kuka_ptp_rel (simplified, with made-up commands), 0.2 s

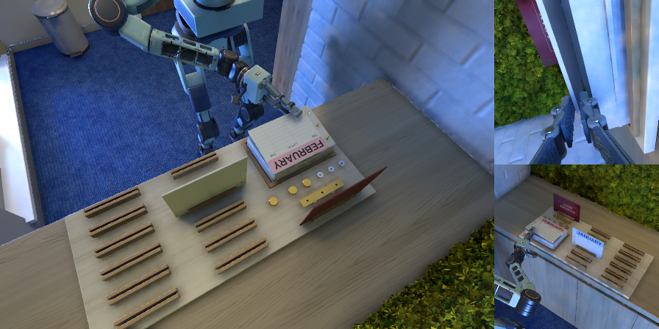R joints 84 99 49 136 -52 -45 25, 535 11 89, 95 31 -7, -8 0 -100, 10. Torso joints 390. Base. Camera 905 -379 687, -41 26 -87, 49 87 3

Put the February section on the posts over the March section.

PTP_REL {A1 -0.05, A2 -0.65, A3 0.04, A4 0.51, A5 1.06, A6 -0.10, A7 -0.30}
GRIP(18.3)
